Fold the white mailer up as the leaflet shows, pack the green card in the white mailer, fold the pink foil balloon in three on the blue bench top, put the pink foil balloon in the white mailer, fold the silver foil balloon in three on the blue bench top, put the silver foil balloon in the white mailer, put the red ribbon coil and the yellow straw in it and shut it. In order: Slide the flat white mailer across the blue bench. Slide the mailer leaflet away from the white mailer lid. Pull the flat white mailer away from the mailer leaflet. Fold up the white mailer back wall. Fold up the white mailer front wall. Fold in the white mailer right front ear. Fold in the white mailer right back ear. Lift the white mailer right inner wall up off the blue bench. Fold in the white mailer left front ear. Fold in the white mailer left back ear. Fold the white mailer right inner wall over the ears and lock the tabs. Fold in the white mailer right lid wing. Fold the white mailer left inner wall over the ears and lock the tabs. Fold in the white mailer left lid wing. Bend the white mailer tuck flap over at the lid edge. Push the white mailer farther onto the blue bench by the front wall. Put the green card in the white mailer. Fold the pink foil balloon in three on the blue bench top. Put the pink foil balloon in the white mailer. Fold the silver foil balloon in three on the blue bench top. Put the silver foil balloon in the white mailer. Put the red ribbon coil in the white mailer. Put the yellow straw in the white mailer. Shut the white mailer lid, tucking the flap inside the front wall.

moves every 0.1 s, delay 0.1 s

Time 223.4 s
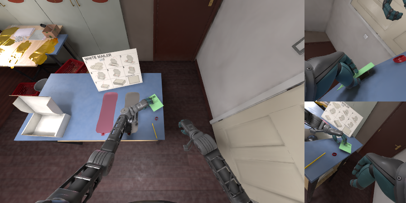C564 R556675285499600505474494596016t515531625i521563625m504562626r487563621e607635181 L504698340562567540444574464016t515469624i521438626m504438625r487437621e445643238 E500564

hold
Li500506499m500504500r500505500
Lt499500500i500502499m500504500r500505500
Lt500501500m500504500r500505500
Lt500496499i500503500m500500499r500505500
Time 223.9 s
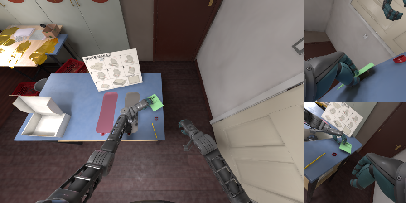C564 R556675285499600505474494596016t515531625i521563625m504562626r487563621e607635181 L504698340562567540444574464008t515466625i521443625m504442625r487443622e445643238 E500564

Lt501489497i500506499m500501499
Lt502482494i500509497m500503498
Lt502483494i499510496r501504498
Li499511495m500505498r501505498
Lt501486495
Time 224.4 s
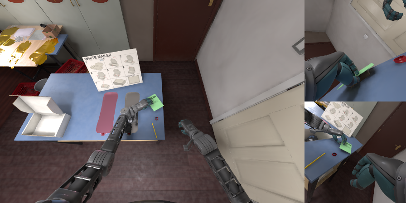C564 R556675285499600505474494596016t515531625i521563625m504562626r487563621e607635181 L504698340563567540444575464004t515463624i521445625m504443625r487446622e445643238 E500564

hold
Li500510496
hold
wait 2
L496492499
L494478499
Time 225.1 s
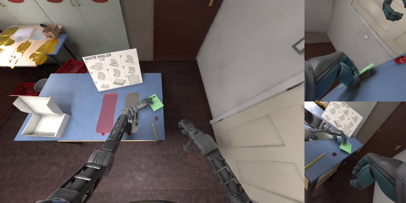C564 R556675285499600505474494596016t515531625i521563625m504562626r487563621e607635181 L504697340563566541444575465003t515463623i522445625m504443624r487446622e445643238 E500564

L495465499t500489496r501505498
L497457498e473504486
L492461490500502502500t500491497r501504498e460501486
L484471477499505503500i499509497e461500481
L477479466498507504500e464500475
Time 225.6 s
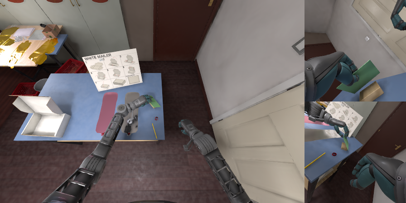C564 R556674285499600506474494596016t515531625i521563625m504562626r487563621e607635181 L501680338562568540442573464000t516459622i522447624m504447623r488450621e433645230 E500564

L475485461498508505500r500502499
L473487461498508506500
L472487461497508506500
L472487460497508506500
L473487460498508505500
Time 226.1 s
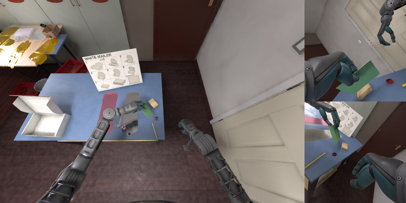C564 R556674285499600505474494596016t515531625i521563625m504562626r487563621e608635181 L487671318559576528431565470000t516459623i522447625m504447623r488450621e413642216 E500564

L473487460498508505500i498510496
L472487461497509506500
L472488461497509506500
L473488460498508505500e468473478
L473488459498508505500e469471477
